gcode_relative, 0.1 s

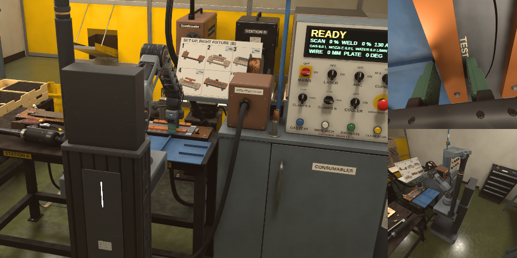R 580 -28 44, 0 0 -100, 100 -3 0, 38. Base. Camera -1409 -529 870, 91 18 -37, 21 -98 2

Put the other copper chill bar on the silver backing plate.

G91 G1 X-0.5 Y0.3 Z6.9
